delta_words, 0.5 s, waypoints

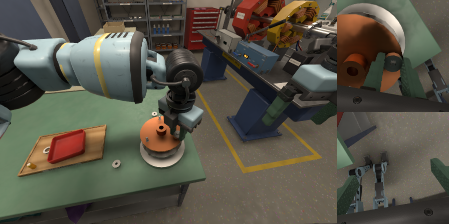R 292 217 196, 0 100 -1, 100 0 3, 110. L 29 328 234, 1 100 -1, 75 -1 -67, 25. Base. Camera 449, 0 70 71, 100 0 0

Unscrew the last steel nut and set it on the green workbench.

R right 0 L left 1 ccw 64 tipleft 1 close 25 B500500500
